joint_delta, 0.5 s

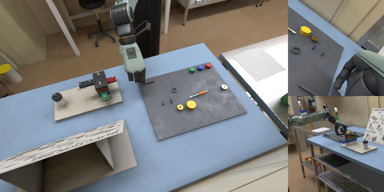R joints -7 -5 102 13 -62 -21, 526 116 63, 0 0 -100, 90 44 0, 0, tips 22 42 129, 25 66 131, 8 53 78, -13 51 69. Torso joints 839. Base. Camera 936 246 600, -51 -14 -85, -20 98 -4

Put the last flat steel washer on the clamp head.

R611576522525392464501t501503498i501496498m500500501r500500500 B500500500
